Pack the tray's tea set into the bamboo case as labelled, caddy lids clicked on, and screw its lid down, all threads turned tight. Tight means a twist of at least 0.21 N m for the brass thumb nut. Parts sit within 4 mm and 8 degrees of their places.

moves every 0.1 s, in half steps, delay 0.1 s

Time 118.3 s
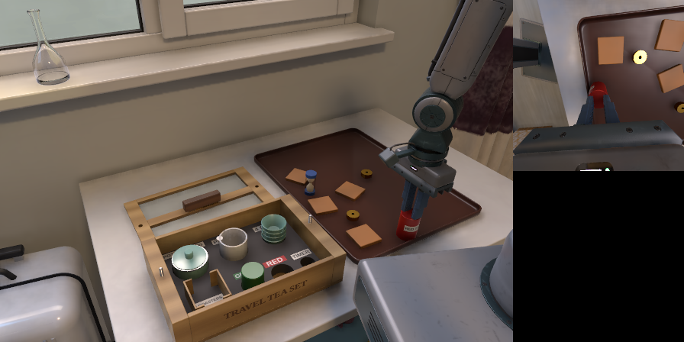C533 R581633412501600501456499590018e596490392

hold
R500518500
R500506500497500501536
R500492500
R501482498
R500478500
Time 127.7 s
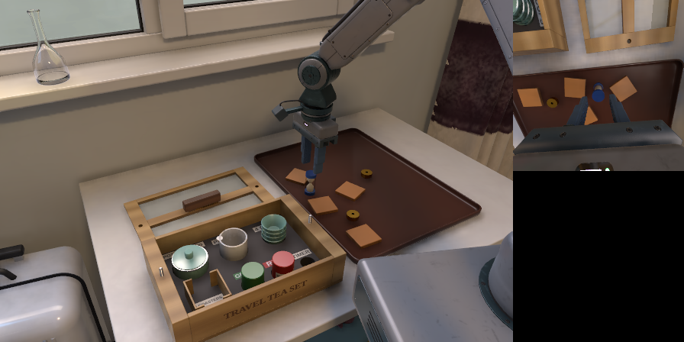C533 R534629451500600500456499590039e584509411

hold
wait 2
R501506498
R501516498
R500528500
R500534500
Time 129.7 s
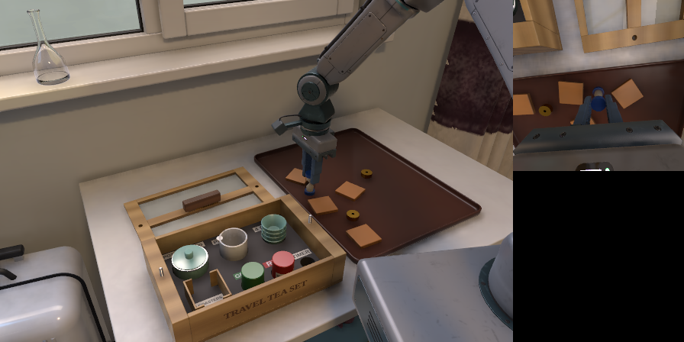C533 R534637451500600501456499590024e581513414

R497458473
R493448450
R491444430
R489450412
R486458402
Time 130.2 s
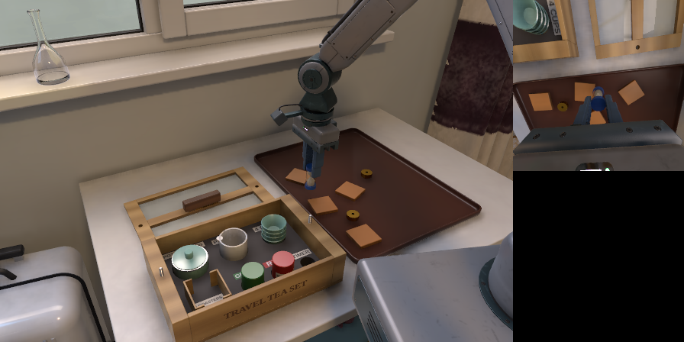C533 R533626442499600501457499590024e582503406

R487462401
R487462401
R487462401
R487462401
R488464399
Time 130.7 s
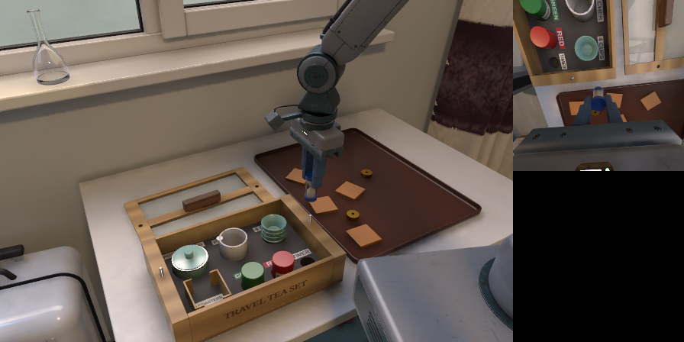C533 R529616416499600501456499590024e580490389

R488466399
R486474402
R489496417
R492520433
R495534462
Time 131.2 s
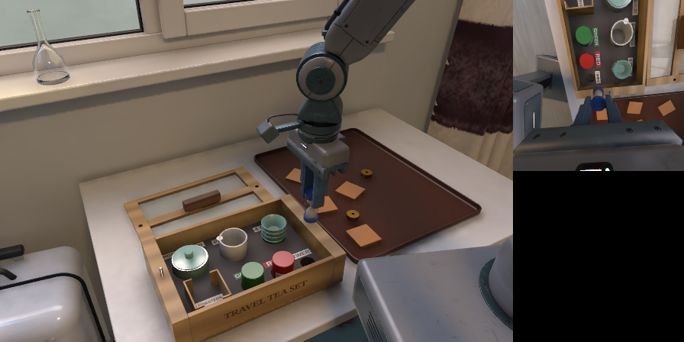C533 R525609391499600501456499590024e578481374

R497536486
R501526498
R502514501
R500504500
hold
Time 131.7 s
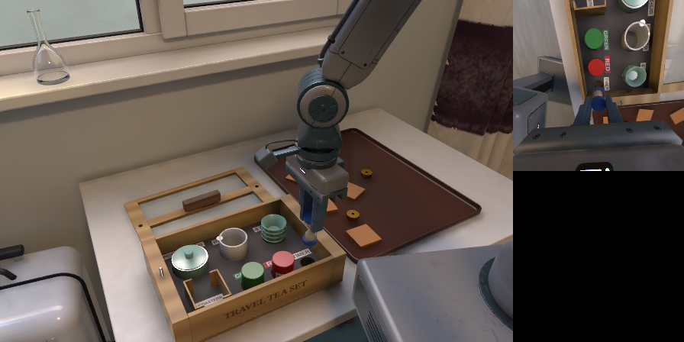C533 R525616386499600501456499590024e573484376

hold
R500510500
R500524500
R500544500500498500500
R499556502
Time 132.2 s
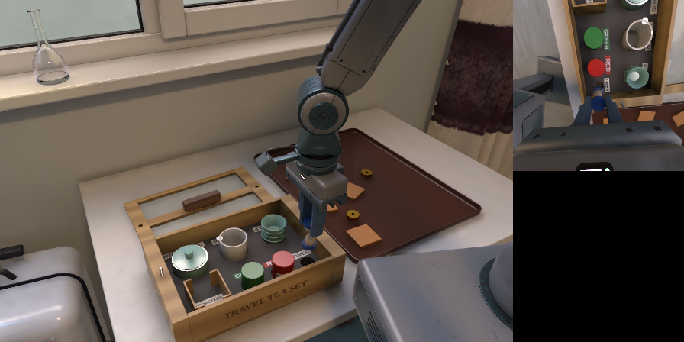C533 R525620386499600501456499590024e571485377

R502552501
R500540500
R501532498
R500530500
R500528500
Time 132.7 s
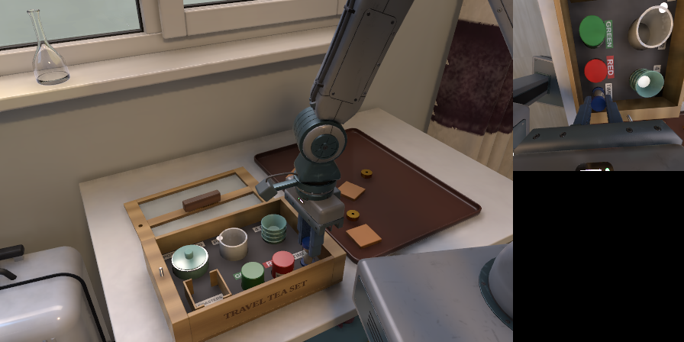C533 R525631386499600501455499590024e561491382

R502524501
R502514501
R500504500
hold
hold
R500500500500500500512
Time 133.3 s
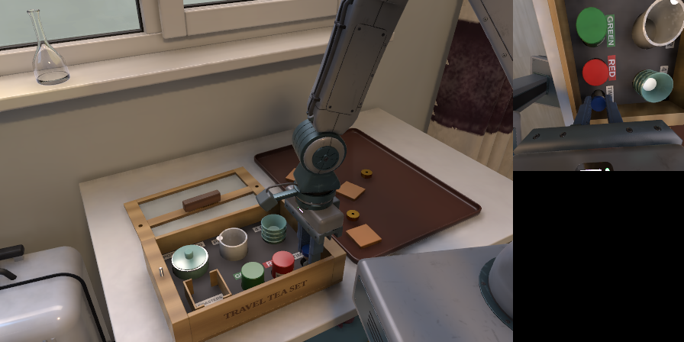C533 R525635386499600501456499590024e556494382

hold
hold
hold
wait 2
R500488500
R500472500
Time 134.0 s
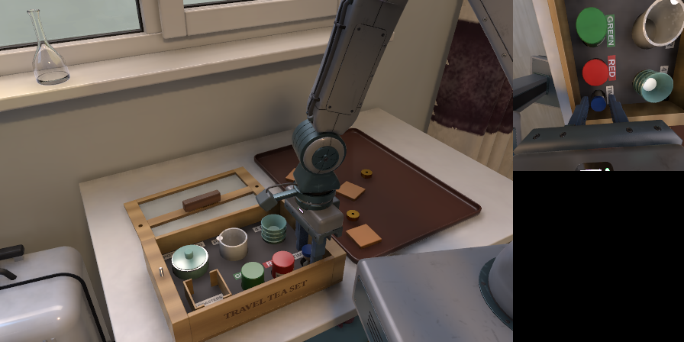C533 R525635386499600501455499590036e556494382

R503450503
R510436508500500500527
R532446523500502500500
R555470541
R573500556498502499500
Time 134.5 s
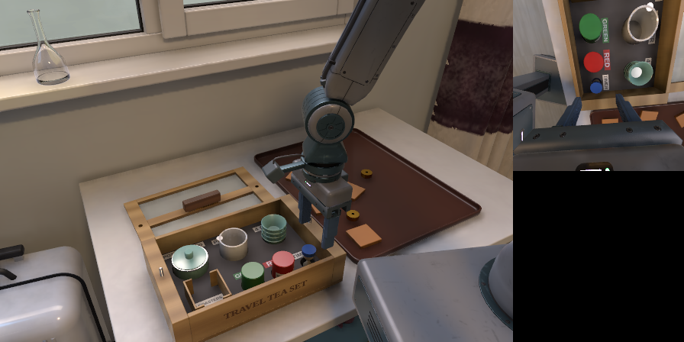C533 R529623389499600501456499590063e569487380

R581520563498504499500
R583534564500504500500
R581540561
R573548554500502500500
R561556547
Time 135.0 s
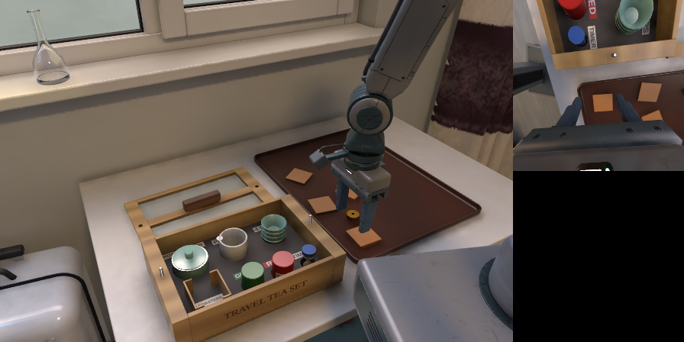C533 R550630405499600501458499591063e580489388

R540554530501502498500
R518544515
R505526504
R501514503
R500506500
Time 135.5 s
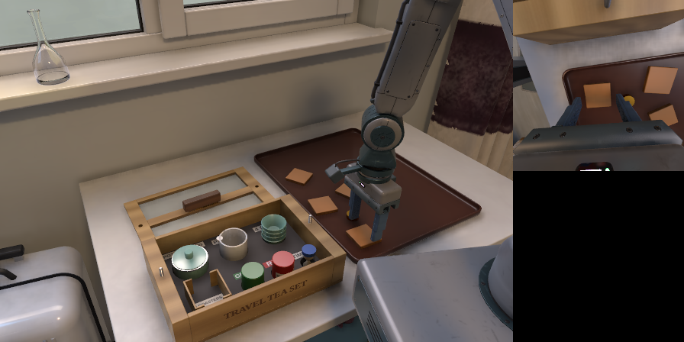C533 R557641411500600500459500591063e577497398

R498502499
hold
R502500501
hold
hold
R500508500
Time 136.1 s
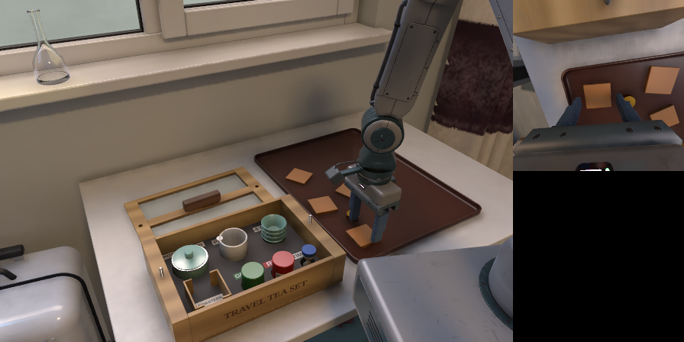C533 R557642411500600501459500591063e576498398

R503518499
R501522498
R500518500
R500510500
hold
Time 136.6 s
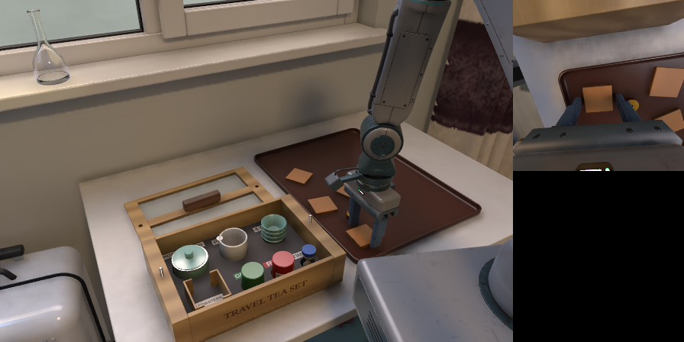C533 R557645411500600501459500591063e571500399

R500500500
R500500500500500500481
hold
hold
hold
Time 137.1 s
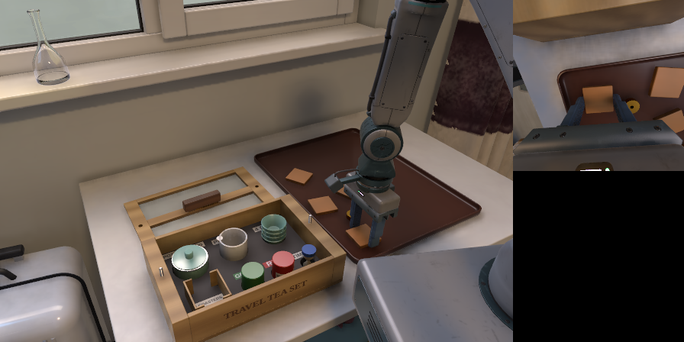C533 R557646411500600501459500591053e571501399

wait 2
R500488500
R500470500
R500442500
R499422497
R490412492
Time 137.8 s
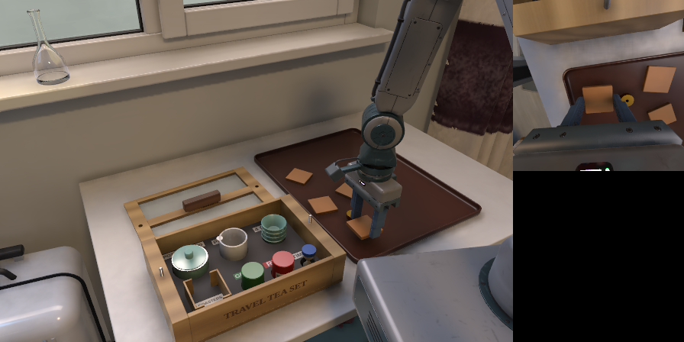C533 R557637411500600501459499591053e577496397

R476416484497500501500
R446438466496498500500
R420462452493498502500
R405484442491498501500
R403494441491498501500e458514509
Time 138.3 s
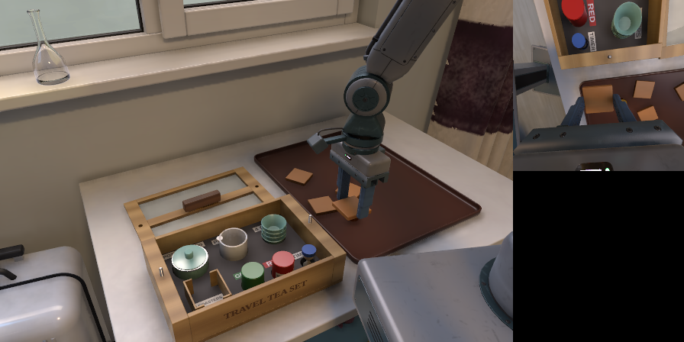C533 R544621403500600498459502591053e587486386

R403500439490498503500
R403500441492500503500
R403500441493500502500
R403498439493498502500
R403498439490498503500
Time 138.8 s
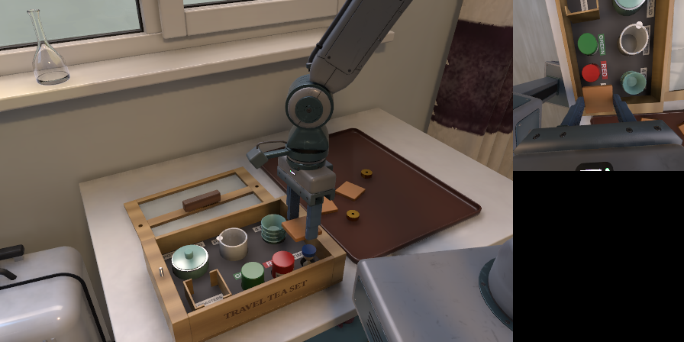C533 R519621387499600490457508590053e573491388

R403498441490498503500
R403500441493498502500
R403500441493498502500
R408502443493500502500
R417504449492500503500
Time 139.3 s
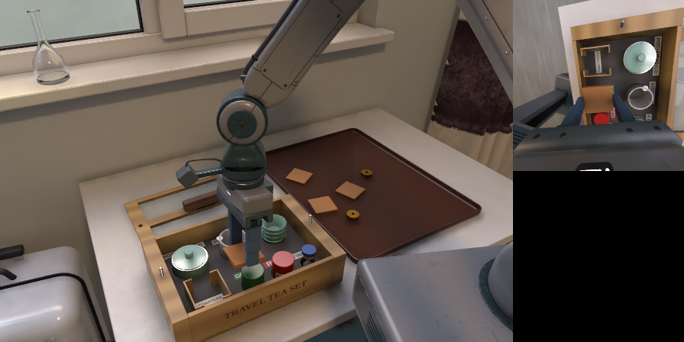C533 R493620371498599483456514589053e557498388

R436508460
R457510473497498501500
R477510487497500501500
R491508495
R498504499
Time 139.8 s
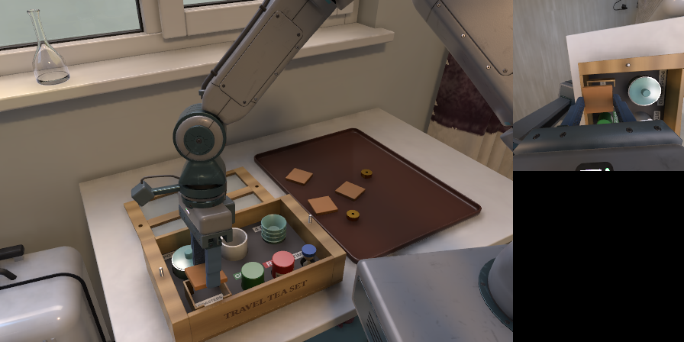C533 R480623363497598479456517588053e546505388

hold
hold
R502500501
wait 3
R502510501
R502520501501500498500
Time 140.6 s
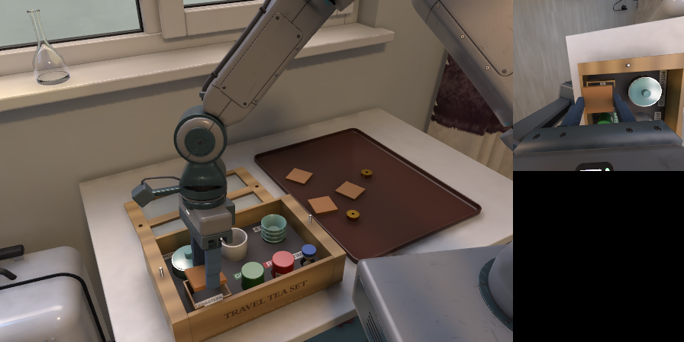C533 R481623363496598479456517588053e546505388

R502524501
R501520503
R501514503
R501508503
R501506503
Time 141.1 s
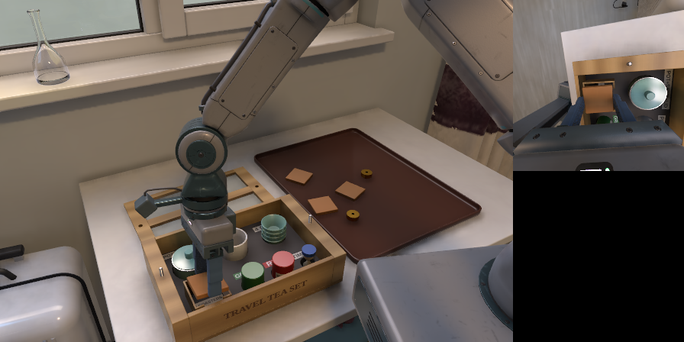C533 R481628364497598480456517588053e543508389

R501506503503500499500
R501506503506500496500
R502506501509500493500
R502504501512500492500
R500504500512500492500
